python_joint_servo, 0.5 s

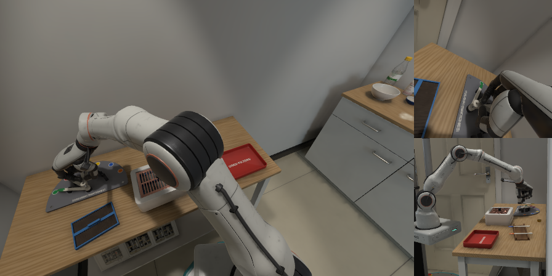R joints -51 34 83 30 46 -82, 423 619 59, 1 4 -100, -6 100 4, 0, tips 24 52 154, 27 79 157, 10 64 89, -14 60 80, -31 60 72. Torso joints 362. Base. Camera 22 155 671, 70 -4 -71, -6 -100 0
arm.servo_j([-0.884, 0.586, 1.449, 0.518, 0.801, -1.433])
arm.gripper.move(0.000)
arm.move_thumb(0.024, 0.052, 0.154)
arm.move_index(0.027, 0.079, 0.157)
arm.move_middle(0.010, 0.064, 0.089)
arm.move_ring(-0.014, 0.060, 0.080)
arm.move_little(-0.031, 0.060, 0.072)
torso.move(0.362)
base.move(0.000, 0.000, 0.000)

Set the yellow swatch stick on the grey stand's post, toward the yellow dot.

arm.servo_j([-0.879, 0.597, 1.460, 0.561, 0.788, -1.465])
arm.move_thumb(0.025, 0.061, 0.150)
arm.move_index(0.027, 0.071, 0.152)
arm.move_ring(-0.015, 0.060, 0.080)
